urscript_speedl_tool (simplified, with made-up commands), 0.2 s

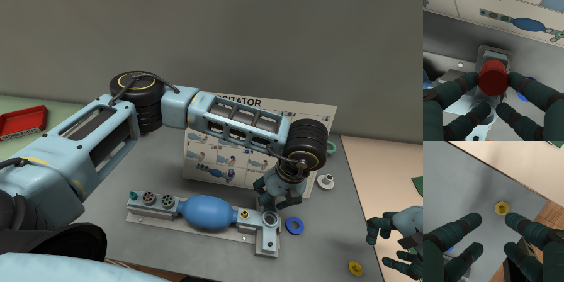R 354 453 97, 0 100 0, 32 0 -95, 23, tips 19 -20 131, 19 20 131, -19 20 131, -19 -20 131. L 156 489 215, 0 100 1, 100 0 6, 25, tips 18 20 131, 19 -21 131, -19 -10 129, -19 10 128. Base. Camera 585, 0 77 64, 100 0 0

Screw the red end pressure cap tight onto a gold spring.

right: speedl(in_tool([0.000, 0.000, 0.000, 0.00, 0.00, 0.00]), a=5)
right: rq_move(202)
right: set_thumb([0.000, 0.000, 0.000])
right: set_index([0.000, 0.000, 0.000])
right: set_middle([0.000, 0.000, 0.000])
right: set_ring([0.000, 0.000, 0.000])
left: speedl(in_tool([0.009, -0.037, -0.004, -0.02, -0.01, 2.09]), a=5)
left: rq_move(231)
left: set_thumb([0.000, 0.000, 0.000])
left: set_index([0.000, 0.000, 0.000])
left: set_middle([0.000, 0.000, 0.000])
left: set_ring([0.000, 0.000, 0.000])
set_base([0.000, 0.000, 0.00])
